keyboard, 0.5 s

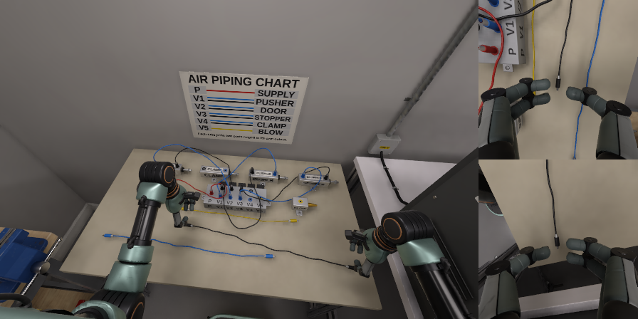R 360 683 197, -6 100 2, 29 0 96, 21, tips 0 -20 130, 12 19 130, -12 19 131. L -181 676 335, 17 99 -2, -11 0 -99, 21, tips 0 20 130, 12 -19 131, -12 -19 131. Base. Camera 769, 0 75 66, 100 0 0

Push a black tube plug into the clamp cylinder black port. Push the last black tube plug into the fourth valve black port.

R> d12 f55 s9 k1 q3 l3 L> a10 f61 s2 i1 e4 j8 x1
